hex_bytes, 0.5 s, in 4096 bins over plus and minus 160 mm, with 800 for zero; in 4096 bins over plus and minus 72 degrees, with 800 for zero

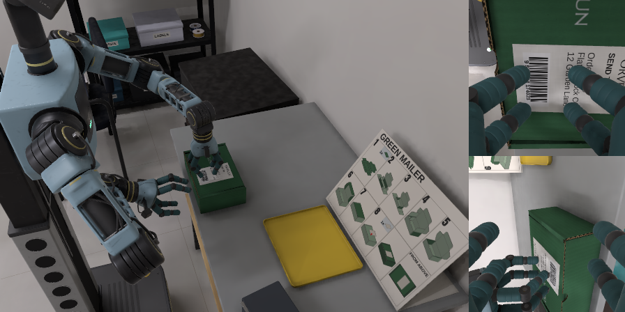R -178 901 839, 86 44 26, -42 90 -13, 76, tips 19 -47 131, 19 46 132, -19 45 131, -19 -45 131. L -109 932 992, 1 100 1, 96 -1 29, 30, tips 19 25 132, 19 -21 131, -19 -22 131, -19 23 132. Base. Camera 1815, -1 66 75, 100 2 0

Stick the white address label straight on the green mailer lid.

8F17D37BC800800800484800800800800800800800800800800800800CC07015A98008008005D980087F7F28007537FC80075F7FC8008767F7800800800
